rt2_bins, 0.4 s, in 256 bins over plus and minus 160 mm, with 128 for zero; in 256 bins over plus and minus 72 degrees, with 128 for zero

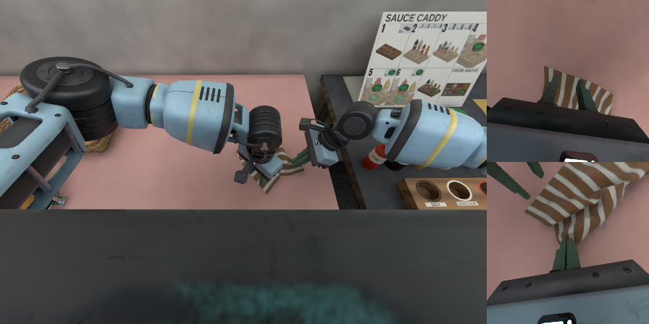R 445 -165 841, -1 44 -90, 100 3 0, 2. L 399 -40 846, 0 0 -100, 72 69 1, 34. Base. Head 0 60. Camera 150 0 1354, 50 0 -87, 0 -100 0

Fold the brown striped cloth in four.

0 128 128 128 132 128 128 249 122 110 124 128 128 124 175 128 128 128 128 128
